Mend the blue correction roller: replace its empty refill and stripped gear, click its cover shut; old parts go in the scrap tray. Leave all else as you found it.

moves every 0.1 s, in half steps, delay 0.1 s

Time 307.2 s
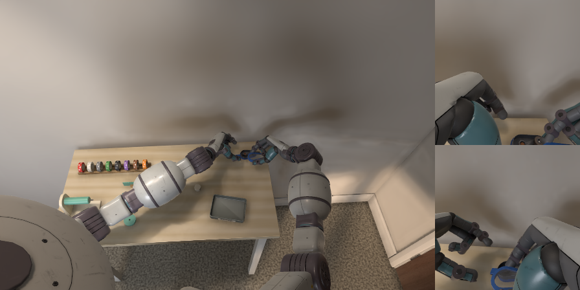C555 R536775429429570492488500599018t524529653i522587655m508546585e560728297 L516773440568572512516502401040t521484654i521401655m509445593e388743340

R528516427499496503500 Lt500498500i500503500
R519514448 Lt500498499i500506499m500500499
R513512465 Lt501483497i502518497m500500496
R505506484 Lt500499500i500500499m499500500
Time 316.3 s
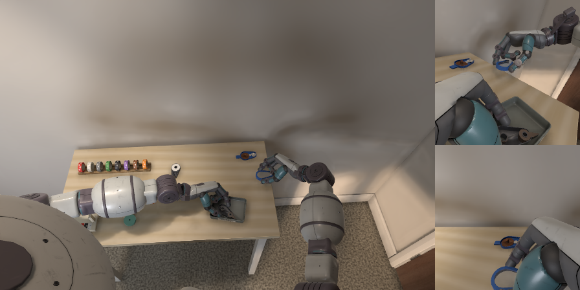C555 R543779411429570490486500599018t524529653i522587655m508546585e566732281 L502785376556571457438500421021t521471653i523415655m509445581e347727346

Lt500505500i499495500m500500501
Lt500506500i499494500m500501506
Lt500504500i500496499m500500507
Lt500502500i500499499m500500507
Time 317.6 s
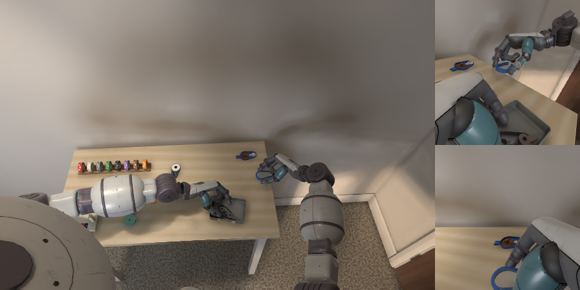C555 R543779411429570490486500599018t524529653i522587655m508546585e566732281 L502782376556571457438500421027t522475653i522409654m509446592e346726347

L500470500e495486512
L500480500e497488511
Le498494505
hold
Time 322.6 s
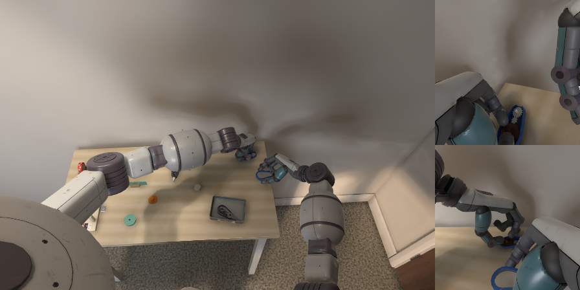C555 R543779411429570490486500599018t524529653i522587655m508546585e566732281 L527787442500600499442499418004t525459633i527424635m508446593e410708372

L500510500
L500512500
L500512500
L500500500
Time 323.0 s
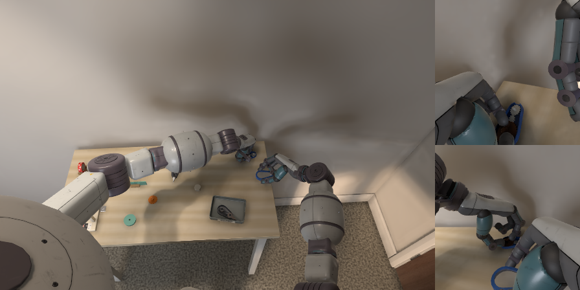C555 R543779411429570490486500599018t524529653i522587655m508546585e566732281 L527789442500600500442500418004t524459633i527424635m508446593e411709371

hold
hold
hold
hold
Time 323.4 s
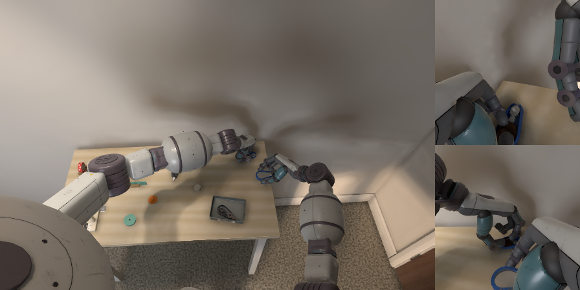C555 R543779411429570490486500599018t524529653i522587655m508546585e566732281 L527789442500600500442500418003t524459633i527424635m508446593e411709371

hold
L498500501i500501500
L497500504t499496500i500504500
Lt500496500
Lt500496500i501505500
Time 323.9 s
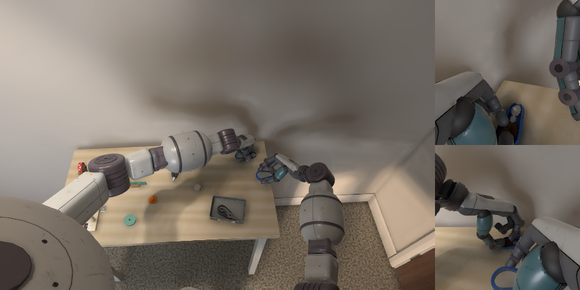C555 R543779411429570490486500599018t524529653i522587655m508546585e566732281 L527789442500600500442500418001t524457633i527427635m508446593e411709371

Lt500497500i500505500
Lt500501500i500501500
Lt500499499i500501499m500500499
Lt501497498i501503498m501500496
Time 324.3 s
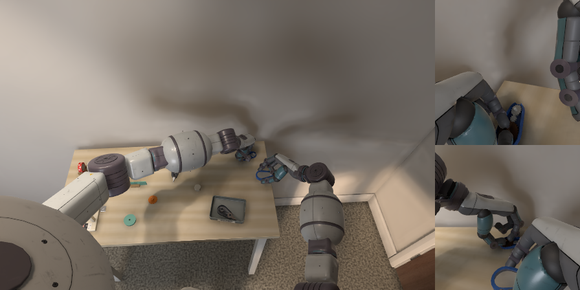C555 R543779411429570490486500599018t524529653i522587655m508546585e566732281 L527789442500600500442500418000t524456633i527429636m508446593e411709371

Lt501495498i501504498
Lm500500496
Lt501495498i501505498m500500496
Lm500500496
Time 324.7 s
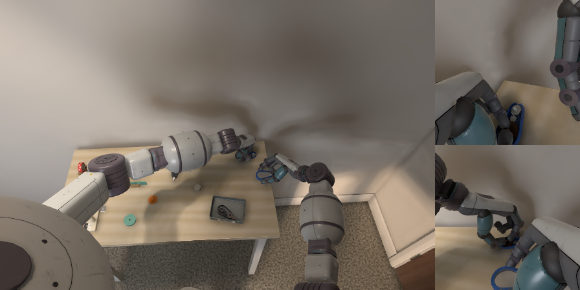C555 R543779411429570490486500599018t524529653i522587655m508546585e566732281 L527789442500600500442500418000t524454633i528430635m509446588e411709371

Lm500500496
Lm500500496
Lm500500496
hold
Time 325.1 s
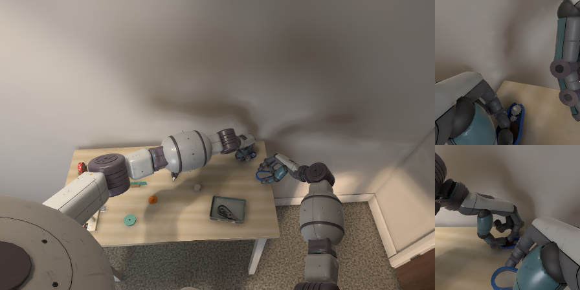C555 R543779411429570490486500599018t524529653i522587655m508546585e566732281 L527789442500600500442500418000t524454633i528430635m509446583e411709371

L500498500m500499497
L500490500
L499476498
L498458492502504499500
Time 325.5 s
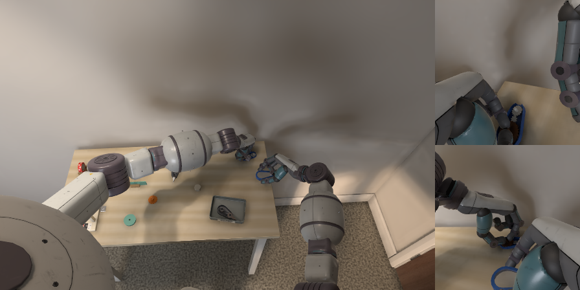C555 R543779411429570490486500599018t524529653i522587655m508546585e566732281 L527788442500600500442500418000t524454633i528430635m509445579e411709371

L496444484500508500500
L489442460500514500500
L480450436500522500500e434486514
L471470408498528501500e423494509
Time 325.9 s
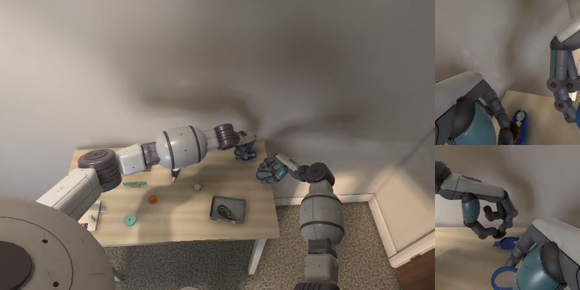C555 R543779411429570490486500599018t524529653i522587655m508546585e566732281 L526777436500600501436501423000t524454633i528430635m509445579e404706374

L469480396498532501500e421500503
L467496385498534501500e425506497
L466500386498534501500e430504494
L466502386496534500500e436502492
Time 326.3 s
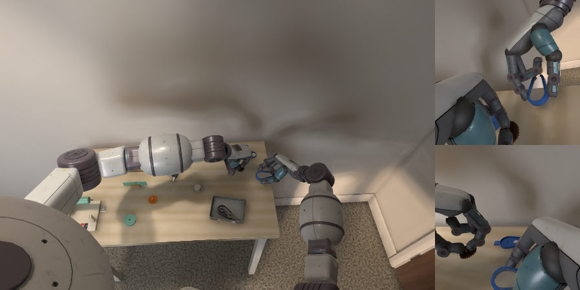C555 R543779411429570490486500599018t524529653i522587655m508546585e566732281 L519773415500600502420501440000t524454633i528430635m509445579e387706375

L467508385496532500500e442502491
L471512395497528499500e452504493
L474512409498524501500
L481512433497516502500
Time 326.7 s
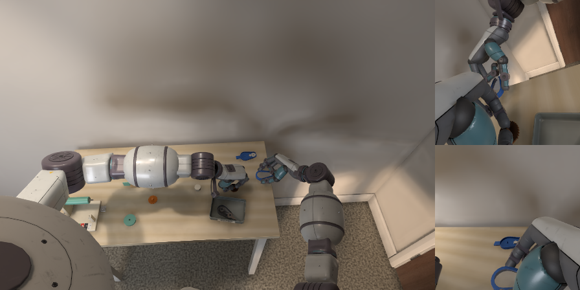C555 R543779411429570490486500599018t524529653i522587655m508546585e566732281 L512774392501600502409501458000t524454633i528430635m509445579e375707373

L488512454
L494508478
L498504492
hold
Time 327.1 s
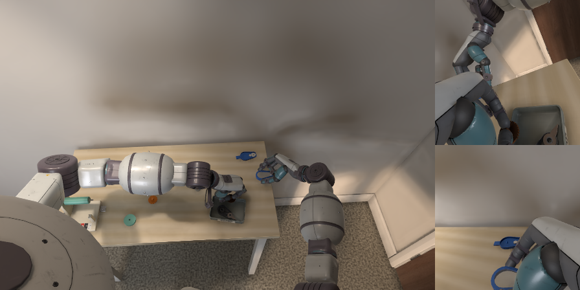C555 R543779411429570490486500599018t524529653i522587655m508546585e566732281 L510776384500600501407500463000t524454633i528430635m509445579e371709371

hold
L508512491
L516524484
L518536483
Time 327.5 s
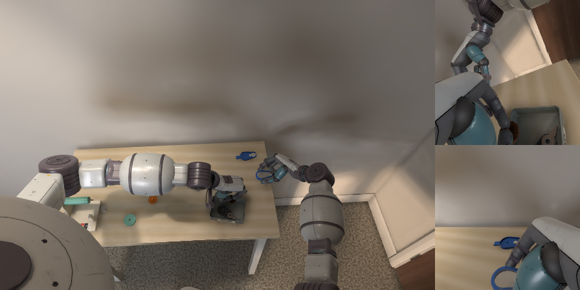C555 R543779411429570490486500599018t524529653i522587655m508546585e566732281 L511777382500600500407500463000t524454633i528430635m509445579e372709371

L515540489499498498500
L508540491
L503534496500500500500
L498524501
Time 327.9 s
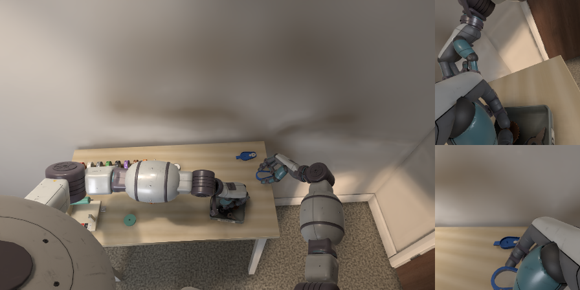C555 R543779411429570490486500599018t524529653i522587655m508546585e566732281 L513786380500600500408500462000t524454633i528430635m509445579e375714368

L500516500
hold
L500502500
hold
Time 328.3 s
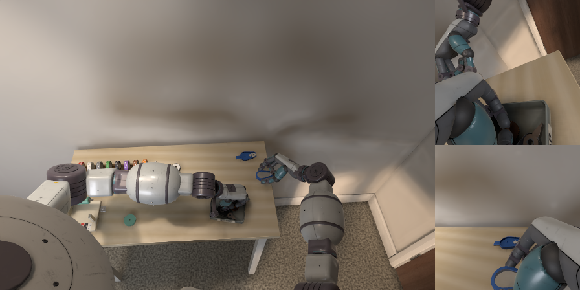C555 R543779411429570490486500599018t524529653i522587655m508546585e566732281 L513788380500600500407500462000t524454633i528430635m509445579e375716367

hold
Lt501496499i500504498
Lt500499500i500501500
Lt500501500i500499500
hold
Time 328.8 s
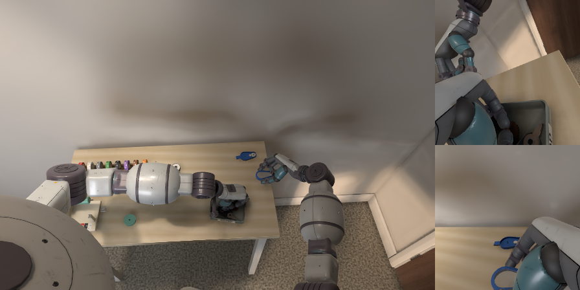C555 R543779411429570490486500599018t524529653i522587655m508546585e566732281 L513788380500600500407500462000t524455633i527430636m509445579e375716367

Lt500501499i500499499
Lt500501500i500499500
Lt500503500i500497500
Lt500503500i500497500
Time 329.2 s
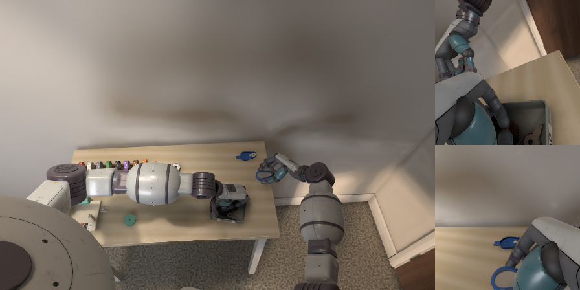C555 R543779411429570490486500599018t524529653i522587655m508546585e566732281 L513788380500600500407500462000t524456633i527428635m509445579e375716367

hold
hold
Li500499500
L500498500
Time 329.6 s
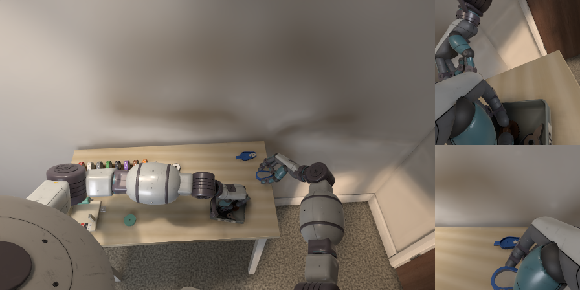C555 R543779411429570490486500599018t524529653i522587655m508546585e566732281 L513788380500600500407500462003t524459633i527426635m509445579e375716367

L500496500
L500490500i499499500m500501503
L500484500m500500507e498488508
L500474500m500500507
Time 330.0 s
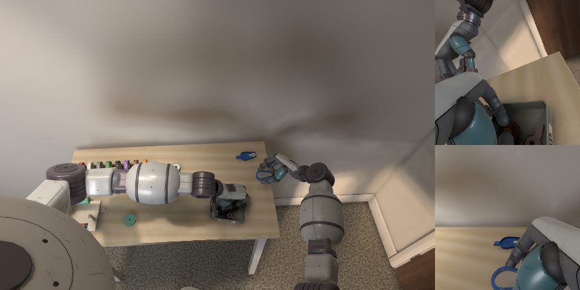C555 R543779411429570490486500599018t524529653i522587655m508546585e566732281 L513787380500600500407500462004t524459633i527425635m509445581e375716367

L500466500m500500508
L500468500m500500506
L500476500t500500501m500500505
L500486500
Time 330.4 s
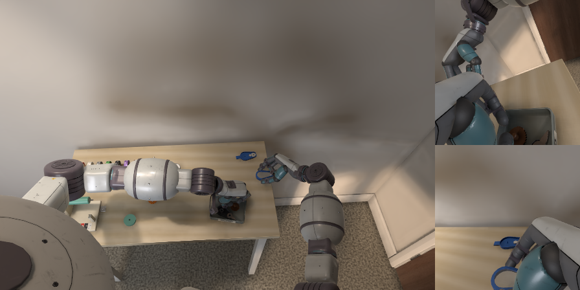C555 R543779411429570490486500599018t524529653i522587655m508546585e566732281 L513781380500600500407500462004t524459633i527424635m509445591e374713369

hold
Lm500500501
hold
L497500499
L480502502
L455502505
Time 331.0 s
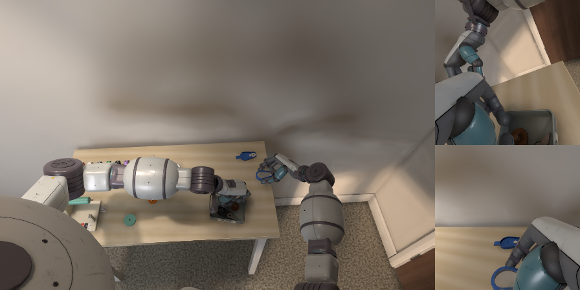C555 R543779411429570490486500599018t524529653i522587655m508546585e566732281 L513779380500600500407500462004t524459633i527424635m509445593e374712369

L421504510e424484492
L394504512500498500500e401476487
L377502514e388470480
L373502514e385466475
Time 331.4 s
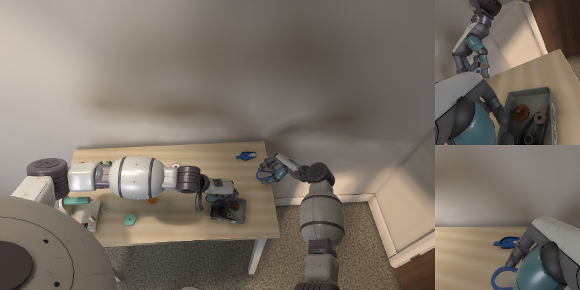C555 R543779411429570490486500599018t524529653i522587655m508546585e566732281 L498780382500600500408500462004t524459633i527424635m509445593e360709368

L374500516500498500500e388460472
L375502515e392456467
L374502513498498501500e396450462
L373502514498498501500e400448460
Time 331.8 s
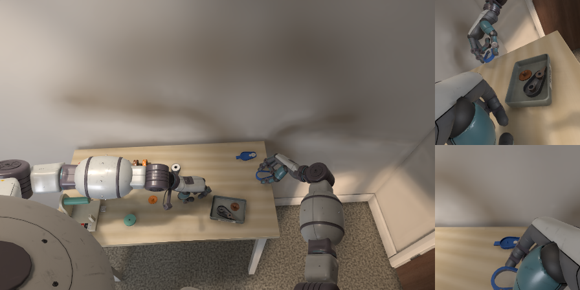C555 R543779411429570490486500599018t524529653i522587655m508546585e566732281 L471780385501600501408501460004t524459633i527424635m509445593e335701361

L373504514498496501500e405446457
L376510512e413446455
L386510514
L398516511
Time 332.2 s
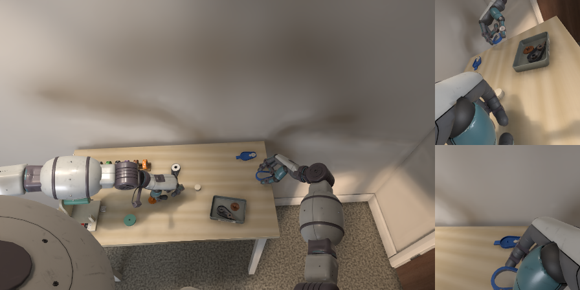C555 R543779411429570490486500599018t524529653i522587655m508546585e566732281 L444781388500600501409500459004t524459633i527424635m509445593e315690352

L423518509498498501500
L449512508
L475506505
hold
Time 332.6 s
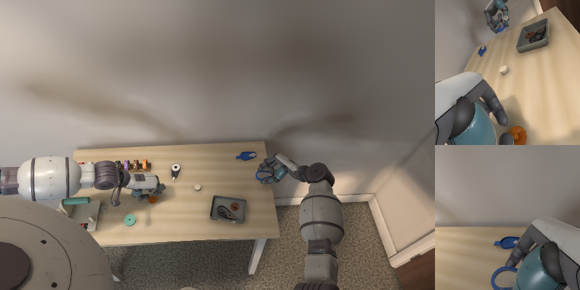C555 R543779411429570490486500599018t524529653i522587655m508546585e566732281 L427784390500600500409500458004t524459633i527424635m509445593e305683345

hold
hold
hold
L503504498
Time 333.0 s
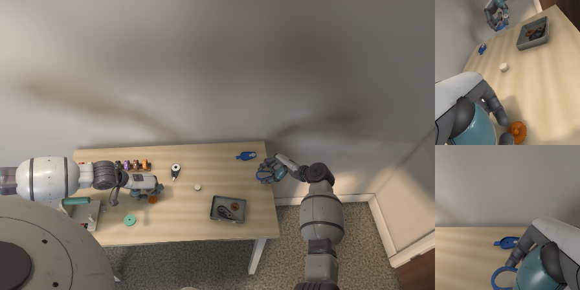C555 R543779411429570490486500599018t524529653i522587655m508546585e566732281 L426784390500600500409500458004t524459633i527424635m509445593e304683345

L505506497
L507508496
L508508498
L507510496
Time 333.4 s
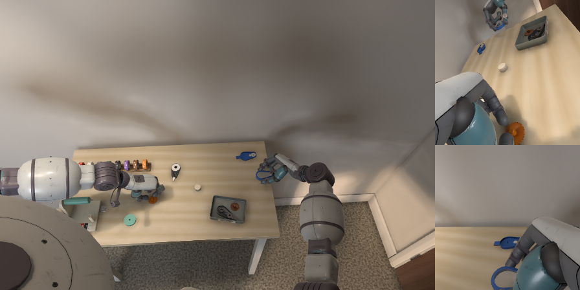C555 R543779411429570490486500599018t524529653i522587655m508546585e566732281 L427786390500600500409500458004t524459633i527424635m509445593e305684345

L505510497
L503510498
L502510499
L502510499
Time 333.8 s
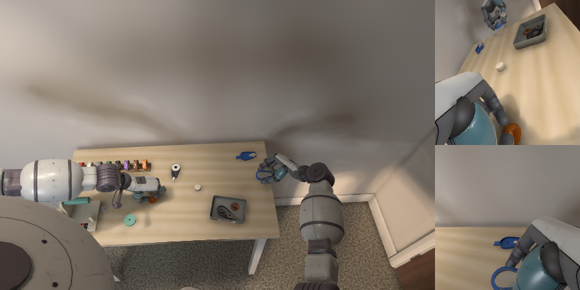C555 R543779411429570490486500599018t524529653i522587655m508546585e566732281 L428788389500600500409500458004t524459633i527424635m509445593e306685345

L500510500
L500510500
L500510500
L500512500
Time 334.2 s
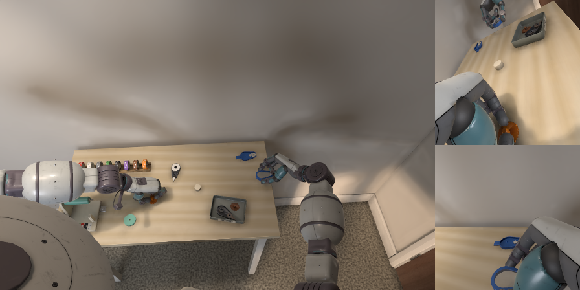C555 R543779411429570490486500599018t524529653i522587655m508546585e566732281 L428790389500600500409500458004t524459633i527424635m509445593e307687345

L500512500
L499498498
L497498499
Li500499501
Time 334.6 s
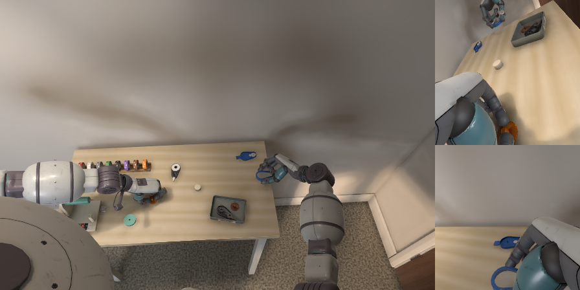C555 R543779411429570490486500599018t524529653i522587655m508546585e566732281 L428790389500600500409500458004t524459633i527425635m509445593e307687345

hold
hold
hold
L499500498t500497500i500503501
Lt500495500i500505501
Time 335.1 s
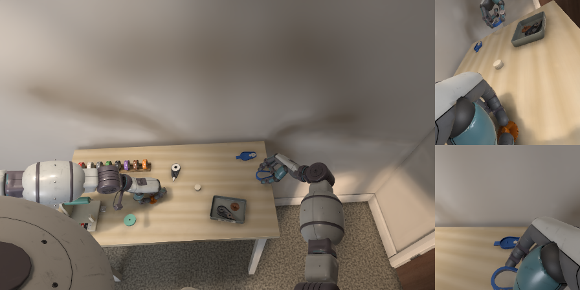C555 R543779411429570490486500599018t524529653i522587655m508546585e566732281 L428790389500600500409500458004t524459634i527424635m509445593e307687345

L499500498t500495500i500505500
Lt500501500i501505500
Lt500500499i500501499
Lt501498498i501502498m500500498
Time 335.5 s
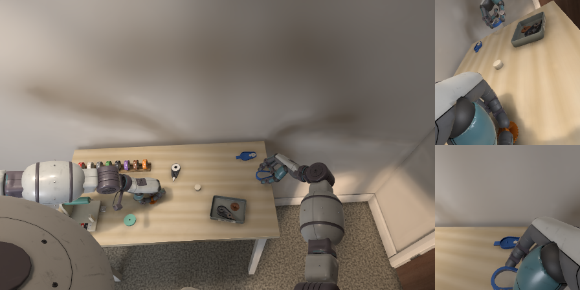C555 R543779411429570490486500599018t524529653i522587655m508546585e566732281 L428790389500600500409500458000t524457634i527430636m509445593e306687345

Lt501494497i501503497m500501496
Li501504498
Lm500500496
Lm500500496
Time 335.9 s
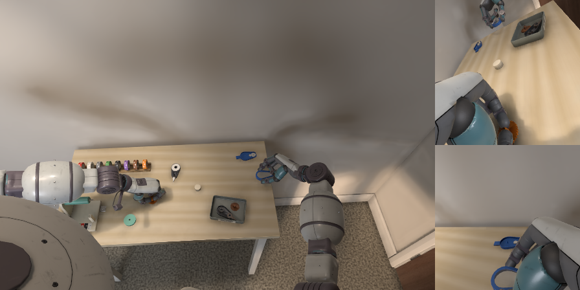C555 R543779411429570490486500599018t524529653i522587655m508546585e566732281 L428790389500600500409500458000t524455632i528430635m509446589e306687345

Lm500500496
Lm500500496
Lm500500496
hold
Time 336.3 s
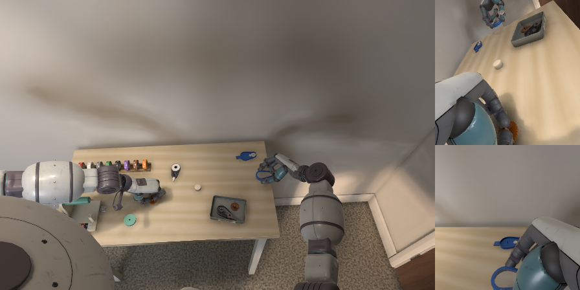C555 R543779411429570490486500599018t524529653i522587655m508546585e566732281 L428790389500600500409500458000t524455632i528430635m509446584e306687345

Li500504499m500500496
hold
L500498500
L500490500t501495499i501505498m500498499
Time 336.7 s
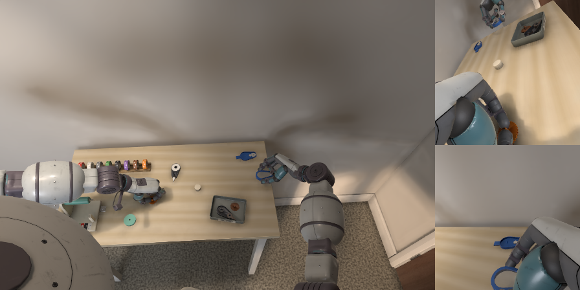C555 R543779411429570490486500599018t524529653i522587655m508546585e566732281 L428790389500600500409500458000t524455632i527430635m509446579e306687345

L504478503t501496499i501504498
L519466513t500498500i500502499m500499500
L540462521500498500500m500501502
L566470536500494500500m500501503
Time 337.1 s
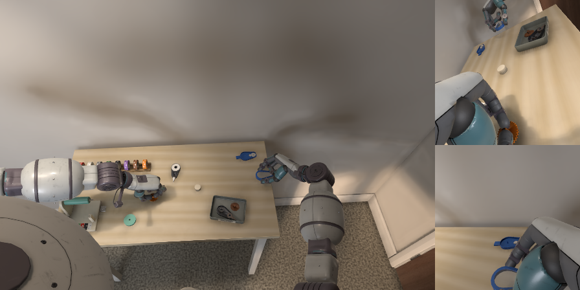C555 R543778411429570490486500599018t524529653i522587655m508546585e566732281 L430785391500600500409500458000t524455633i527430635m509444579e306686346

L590482550500490500500m500501503
L602490559500488500500m500500503
L605496560501488502500e590540555
L605498560501488502500t501497498m500500501e594536553
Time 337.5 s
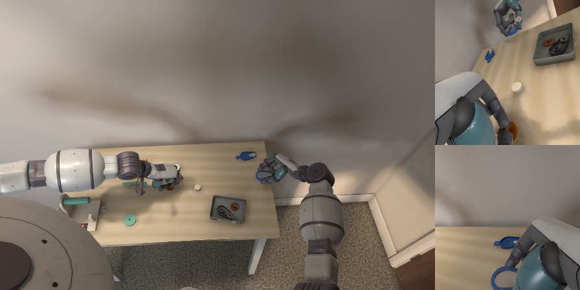C555 R543779411429570490486500599018t524529653i522587655m508546585e566732281 L449781401500600499413500451000t524455633i527430635m509445583e319692355

L605498560502488499500t501496498i501504498m500500498e598534548
L604500558502488499500m500499497
L604500558503488501500t501496498i501505498
L605500560503488501500t501495498m500499498
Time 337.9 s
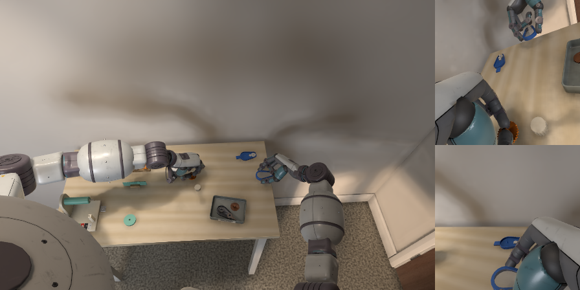C555 R543779411429570490486500599018t524529653i522587655m508546585e566732281 L471781414500600499417499444000t524455633i527430635m509445581e340699365

L605502560502488499500
L605502560502488499500i501505497m500500499e612516528
L605502560504486500500m500500499e615510525
L603504561504486500500
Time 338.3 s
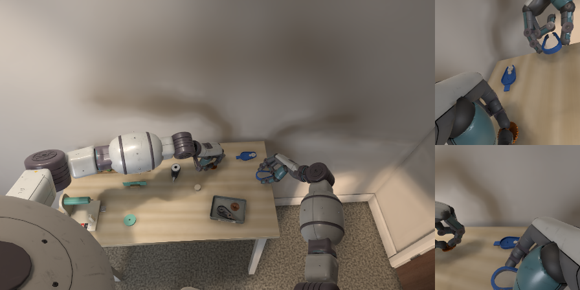C555 R543779411429570490486500599018t524529653i522587655m508546585e566732281 L494781426500600499423499437000t525455633i527431635m509444579e364704372

L602508559502488499500
L595510554503490501500
L584510547503492501500
L562510536
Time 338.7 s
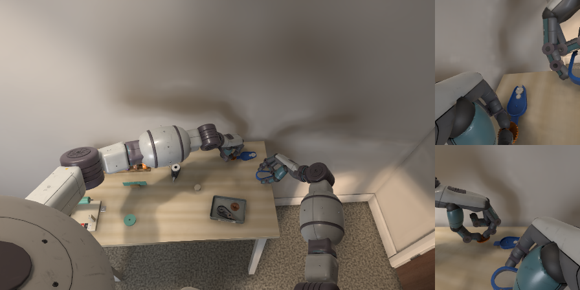C555 R543779411429570490486500599018t524529653i522587655m508546585e566732281 L515783438499600499428499431000t525455633i528431635m509444579e390705375

L540508526
L519506513
L505502504
hold
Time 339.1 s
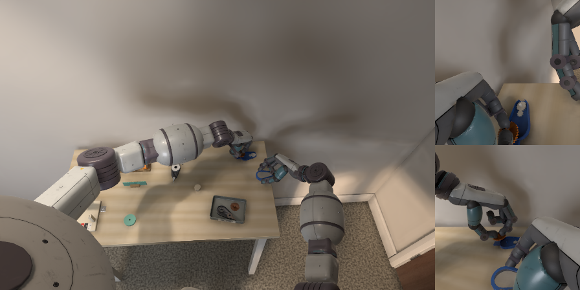C555 R543779411429570490486500599018t524529653i522587655m508546585e566732281 L523784443499600499429499430000t525455633i528431635m509444579e403705375

hold
L500502500502500499500
L504502500
L507502501
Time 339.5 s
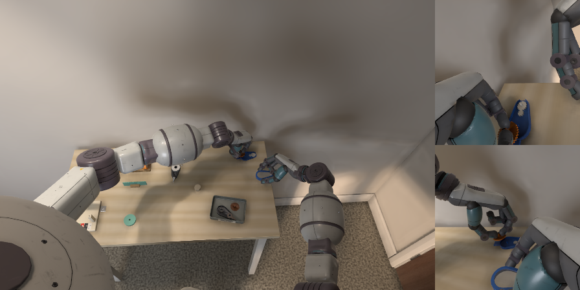C555 R543779411429570490486500599018t524529653i522587655m508546585e566732281 L522784443500600500429500430000t525455633i528431635m509444579e403705375

L510502501
L510504501
L511504499e513494502
L511502499
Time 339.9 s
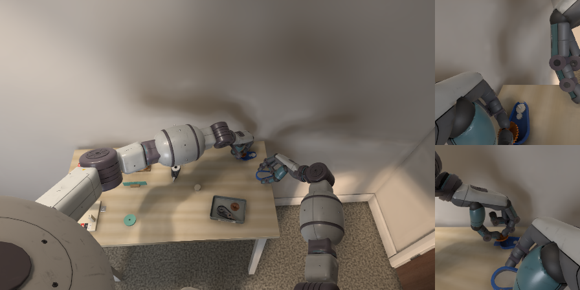C555 R543779411429570490486500599018t524529653i522587655m508546585e566732281 L524785443500600500429500430000t525455633i528431635m509444579e405705374

L512502500
L509506500
L506508499
L507506501
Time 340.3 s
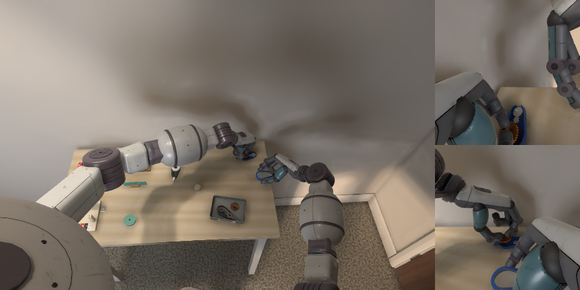C555 R543779411429570490486500599018t524529653i522587655m508546585e566732281 L526786443500600500429500430000t525455633i528431635m509444579e408704374

L504508500
L502510499
L500510500
L502510499
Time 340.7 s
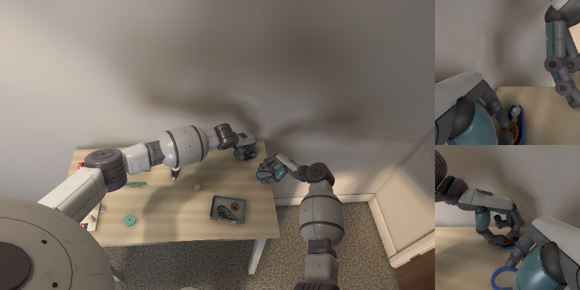C555 R543779411429570490486500599018t524529653i522587655m508546585e566732281 L527788443500600500429500430000t525455633i528431635m509444579e409705374

L500510500
L500510500
L500510500
L500510500
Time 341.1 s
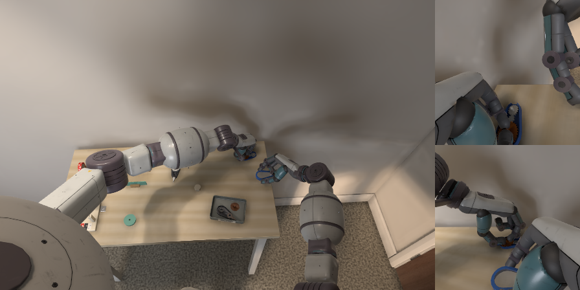C555 R543779411429570490486500599018t524529653i522587655m508546585e566732281 L527789443500600500429500430000t525455633i528431635m509444579e410706373

hold
L500500500
hold
hold
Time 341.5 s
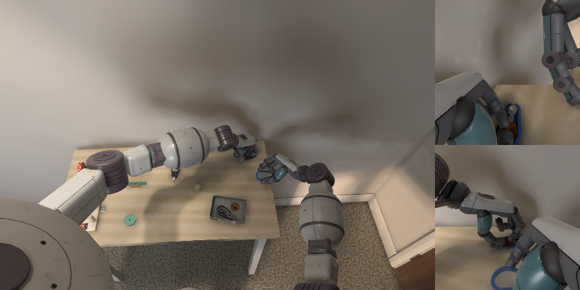C555 R543779411429570490486500599018t524529653i522587655m508546585e566732281 L528790443500600500429500430000t525455633i528431635m509444579e410706373

L498500501
hold
hold
Lt500497499i500503499
